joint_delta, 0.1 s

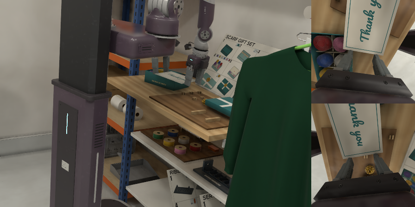R joints -9 31 43 99 58 9 42, 369 -114 90, 1 13 -99, 100 -2 1, 61. L joints -12 32 43 98 61 11 41, 372 87 90, 0 -17 -99, -100 2 -1, 60. Torso joints 808. Base. Camera -1109 -1280 568, 70 65 -30, 70 -71 10

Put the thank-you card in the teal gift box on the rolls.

R422604356496437537620499 L590539453494439529500499 B500500500
